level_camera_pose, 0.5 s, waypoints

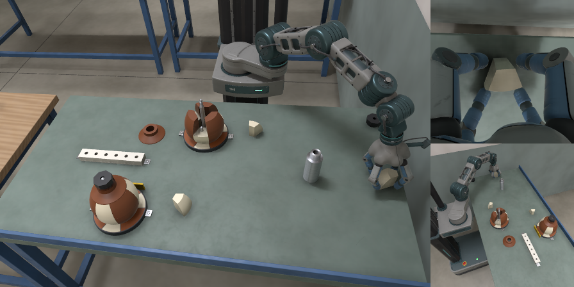R 467 908 627, 13 98 -16, -79 0 -62, 62, tips 0 -40 157, 40 0 157, 0 40 158, -40 0 157. Base. Camera 1785, -6 74 67, 100 9 0
R617727407513598484421500438062t500500500i500500500m500500500r500500500 B500500500

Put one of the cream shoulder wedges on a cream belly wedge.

R617727407513598484421500438050t500506500i495500500m500494500r504500500
